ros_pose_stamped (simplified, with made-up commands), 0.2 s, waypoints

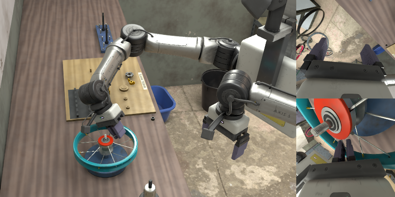R 561 -244 935, -25 50 -83, 31 -77 -56, 8. L 500 136 1140, 0 0 -100, 0 -100 0, 94. Base. Camera 1156 561 1830, -54 -60 -60, -77 64 5
right_pose: {position: {x: 0.5613, y: -0.2437, z: 0.9346}, orientation: {x: -0.937, y: -0.187, z: 0.079, w: 0.284}}
right_gripper: {position: 0.0084}
left_pose: {position: {x: 0.4996, y: 0.1357, z: 1.1399}, orientation: {x: 1.000, y: 0.000, z: 0.000, w: 0.001}}
left_gripper: {position: 0.0940}
base: {forward: 0.0000, left: 0.0000, turn_left: 0.000}

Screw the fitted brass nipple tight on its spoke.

right_pose: {position: {x: 0.5614, y: -0.2416, z: 0.9353}, orientation: {x: -0.981, y: -0.145, z: 0.061, w: 0.112}}
right_gripper: {position: 0.0092}
left_pose: {position: {x: 0.4997, y: 0.1358, z: 1.1398}, orientation: {x: 1.000, y: 0.000, z: 0.000, w: 0.000}}
